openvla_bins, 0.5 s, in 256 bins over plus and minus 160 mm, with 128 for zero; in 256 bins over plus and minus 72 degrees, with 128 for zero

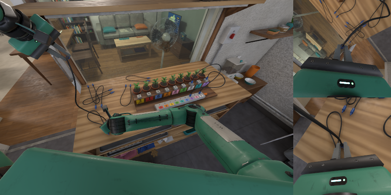R -247 153 613, -57 14 81, 60 -60 53, 11. L -325 -167 387, 4 12 99, -61 79 -7, 11. Base. Head 6 49. Camera 598, 0 -65 -76

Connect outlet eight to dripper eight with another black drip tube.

153 101 105 128 130 131 1 176 127 149 129 127 106 0 128 128 128 128 128
